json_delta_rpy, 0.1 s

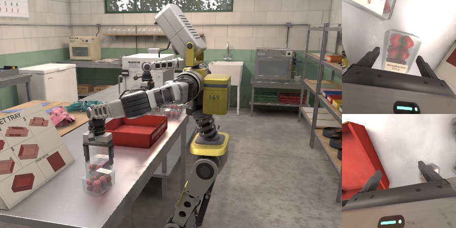R 422 -399 151, 0 0 -100, 0 -100 0, 100. L 372 355 53, 0 0 -100, 100 -1 0, 99. Base. Camera -241 1460 586, 25 -93 -26, -96 -26 0

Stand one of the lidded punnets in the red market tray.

{"left": {"position": {"x": -0.2, "y": 0.3, "z": -0.4}}}
